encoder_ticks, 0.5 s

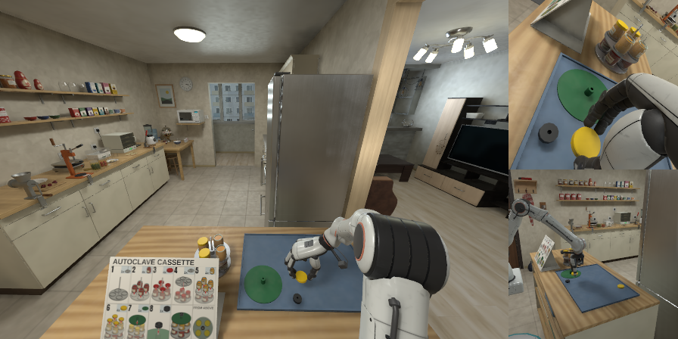R joints 21 27 104 23 72 -141, 569 -57 101, 0 0 -100, 27 96 -1, 46, tips 21 32 177, 33 99 178, 9 99 178, -14 57 84, -30 57 76. Torso joints 574. Base. Camera 35 156 819, 93 0 -37, 0 -100 0
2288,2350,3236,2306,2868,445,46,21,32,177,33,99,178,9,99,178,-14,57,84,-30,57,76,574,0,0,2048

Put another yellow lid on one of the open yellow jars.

2148,2329,3210,2379,2778,639,31,22,39,176,33,96,177,9,95,177,-14,59,83,-30,58,76,574,0,0,2048
